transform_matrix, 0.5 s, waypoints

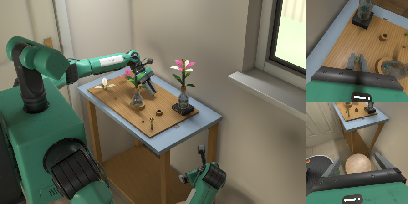R 546 -173 93, 22 75 -62, 97 -16 16, 110. L 735 477 37, 26 -59 -77, -92 -39 -1, 16. Base. Camera -153 -1129 1209, 40 73 -56, 86 -50 -3
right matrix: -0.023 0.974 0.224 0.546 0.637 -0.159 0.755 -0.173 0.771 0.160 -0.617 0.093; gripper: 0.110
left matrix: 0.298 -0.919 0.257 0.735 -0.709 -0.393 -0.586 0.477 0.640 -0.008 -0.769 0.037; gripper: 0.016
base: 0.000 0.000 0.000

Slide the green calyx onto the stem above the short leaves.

right matrix: -0.023 0.974 0.224 0.545 0.636 -0.159 0.755 -0.173 0.772 0.160 -0.616 0.093
left matrix: 0.403 -0.848 0.344 0.685 -0.657 -0.530 -0.537 0.527 0.637 -0.009 -0.771 0.189; gripper: 0.000
